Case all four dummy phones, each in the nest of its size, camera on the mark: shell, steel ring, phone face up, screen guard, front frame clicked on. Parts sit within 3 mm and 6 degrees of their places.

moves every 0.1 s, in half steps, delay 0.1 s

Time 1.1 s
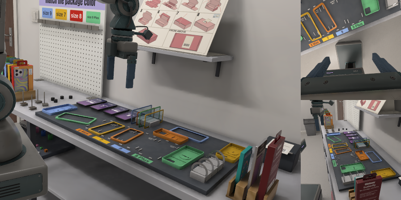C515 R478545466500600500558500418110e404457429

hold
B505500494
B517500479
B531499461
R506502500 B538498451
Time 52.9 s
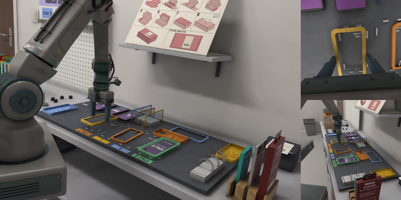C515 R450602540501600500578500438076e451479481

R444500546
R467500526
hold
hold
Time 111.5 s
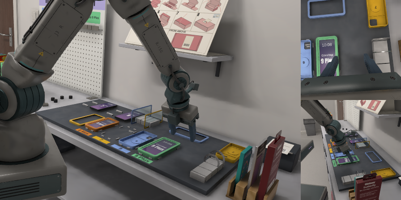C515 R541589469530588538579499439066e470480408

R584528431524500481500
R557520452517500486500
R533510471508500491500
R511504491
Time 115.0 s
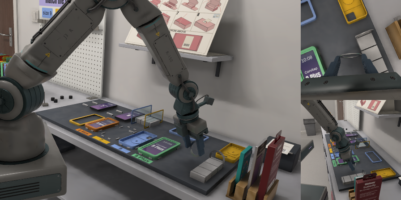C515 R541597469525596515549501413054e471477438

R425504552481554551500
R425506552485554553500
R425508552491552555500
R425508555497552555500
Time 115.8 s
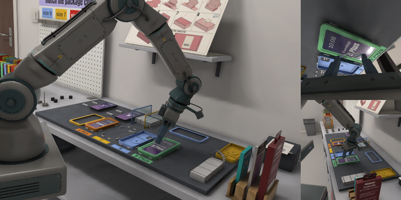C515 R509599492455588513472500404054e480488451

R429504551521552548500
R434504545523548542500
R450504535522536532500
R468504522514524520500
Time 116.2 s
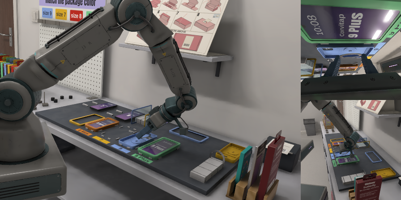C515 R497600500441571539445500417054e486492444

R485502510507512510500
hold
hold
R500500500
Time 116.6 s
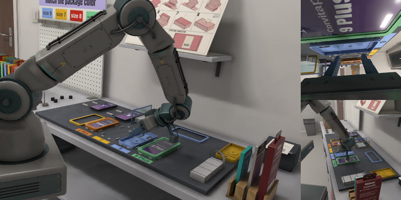C515 R494600502440565547438500421054e487493443

hold
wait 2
R500504500501500501500
R500510500
R501520499503500503500
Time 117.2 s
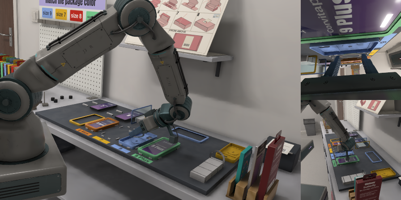C515 R494601502440564547439500421054e487494443

R501526499504500504500
R500524497503500506500
R500516500501500504500
hold
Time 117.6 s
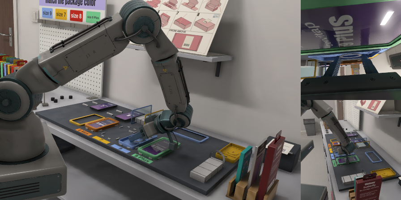C515 R494606502438561548439500421054e491498442

R500502500500500500507
hold
hold
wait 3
R500488500
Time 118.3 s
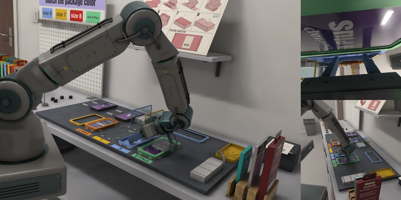C515 R494606502438561548439500421061e491498442

R499472501
R503440506499494496500
R509414511496486493500
R520404525490470482500
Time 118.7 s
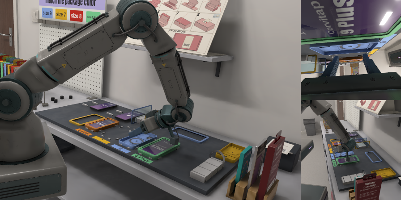C515 R495595503437563545442500419061e485491443

R528410538484458473504
R533422549484446465500
R532434553485442461505
R515448556489440459500
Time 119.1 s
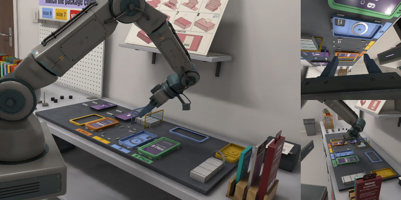C515 R501579512443580517473501404070e477485455

R491458561494440458505
R460474564498440456500
R439488563502440455505
R426498562508440457500
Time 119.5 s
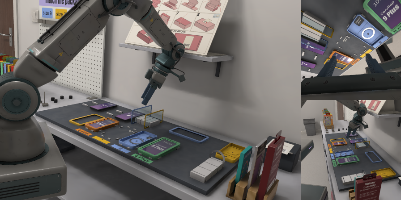C515 R495573525468594495514500401080e465479466

R422500561512440459500e430460513
R422500561516440460500e432462504
R422500561521440461500e434466500
R426504565523442464500
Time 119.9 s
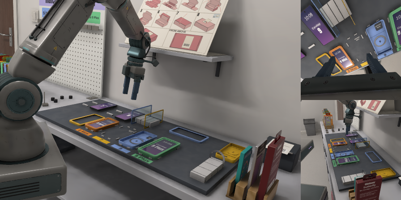C515 R480573537497600498554500416080e451472467

R439514569525446468500
R470536577522456477500
R504556585517470486500
R537574586510484493500
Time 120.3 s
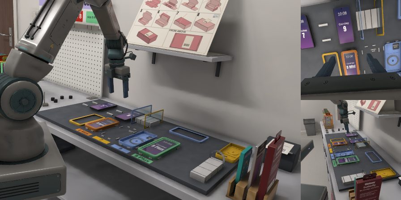C515 R473579552513598514577499437080e447473473

R554580582
R559578574
R555570564
R538548545
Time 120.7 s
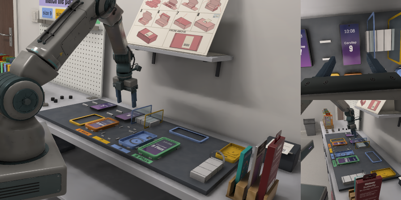C515 R483594568513598516579499439080e457488488

R523526525
R511508508
R504504501
hold
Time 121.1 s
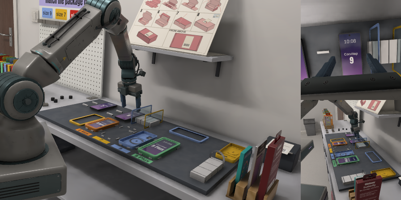C515 R486598571514598517579499439080e459492491

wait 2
R500504500
R500512500
R500526500
R500536500
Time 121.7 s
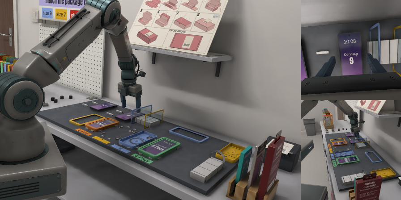C515 R486600571514598517579499439080e459493492

R500534500
R500522500
hold
hold
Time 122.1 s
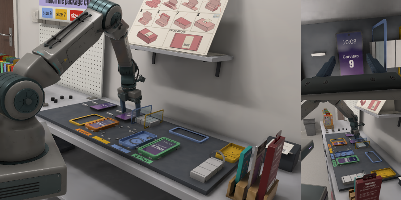C515 R486605571514598516579499439080e459495494

hold
R500500500500500500485
hold
hold
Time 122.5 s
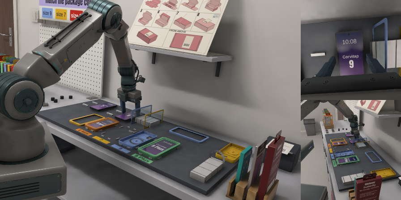C515 R486605571514598516579499439068e459495494

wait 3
R500488497
R497476494
R487470482
R471472464
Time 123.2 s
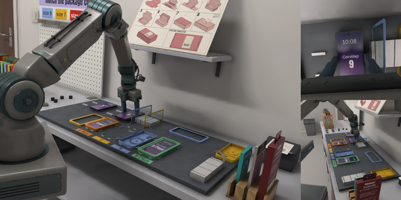C515 R486603570514598517579499439069e458493492

R451482439
R435490418
R423498404e458440454
R423498398
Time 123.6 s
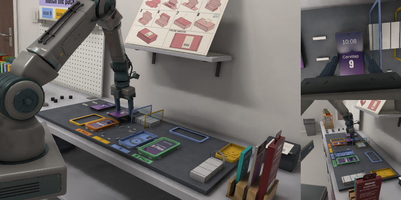C515 R475600557514598517579500439069e451481484

R430500394
R447498393
R487498396
R532498400
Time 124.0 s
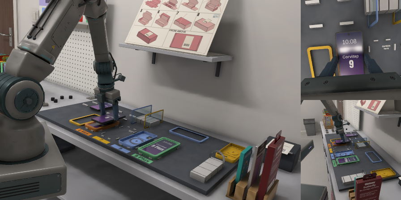C515 R463600537514598517579500439069e443471474

R573500410
R596500420
R606500427
R606500430
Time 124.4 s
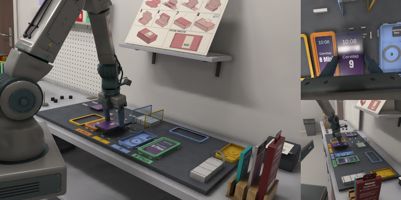C515 R477600519513598517579500439069e451470462

R598500436
R585498443
R557500461
R532498478
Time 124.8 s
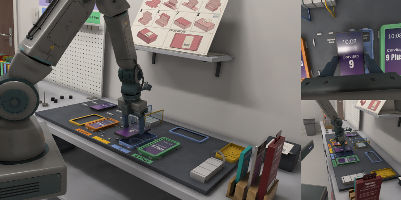C515 R496600506513598516579500439069e460472452

R510498493
hold
R500500500
hold
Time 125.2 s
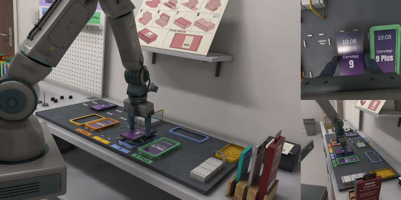C515 R498600505513598516579499439069e461472452

hold
R500502500
R500508500
R500518500
R497524500
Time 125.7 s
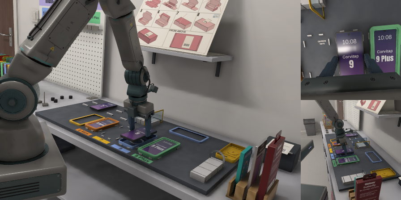C515 R498601505513598516579499439069e462473453

R499520499
R500512500
hold
R500502500500500500510
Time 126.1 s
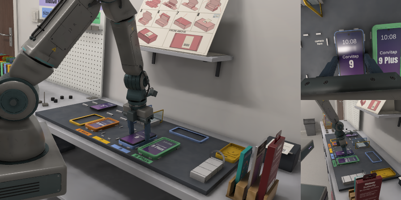C515 R498605505513598516579499439069e463474455

R500500500500500500508
hold
hold
hold
hold
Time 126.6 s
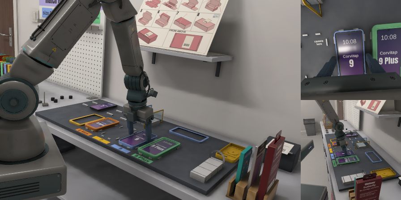C515 R498605505513598516579499439077e463474455

R500490500
R497476503
R495458517
R492448537501500499488
R486446567503500497500e477488503
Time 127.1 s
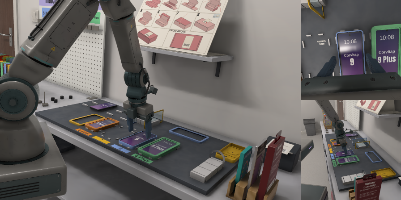C515 R498599507514598516579499439077e459471453

R482450591503500497479e482496522
R481458612504500499500
R485466625504500499486
R494480630504500499500
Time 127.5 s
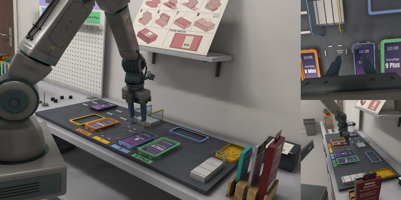C515 R494590526515597519579500438038e457472460

R501490626503500497486
R505498613503500497500
R505498596504500496491
R504498565
